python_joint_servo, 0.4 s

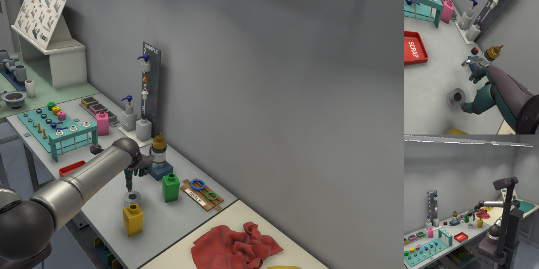R joints 102 56 97 118 -49 44 -13, 429 -134 106, 0 0 -100, 91 41 0, 61, tips 15 9 125, 24 85 125, 6 85 125, -10 40 66, -22 38 59. Torso joints 563. Base. Camera -160 -702 857, 72 41 -55, 56 -82 13
arm.servo_j([1.781, 0.981, 1.695, 2.063, -0.861, 0.763, -0.221])
arm.gripper.move(0.061)
arm.move_thumb(0.015, 0.009, 0.125)
arm.move_index(0.024, 0.085, 0.125)
arm.move_middle(0.006, 0.085, 0.125)
arm.move_ring(-0.010, 0.040, 0.066)
arm.move_little(-0.022, 0.038, 0.059)
torso.move(0.563)
base.move(0.000, 0.000, 0.000)

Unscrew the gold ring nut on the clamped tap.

arm.servo_j([1.757, 0.668, 1.707, 2.016, -0.826, 0.672, 0.216])
arm.gripper.move(0.062)
arm.move_thumb(0.015, 0.008, 0.125)
arm.move_little(-0.022, 0.039, 0.059)
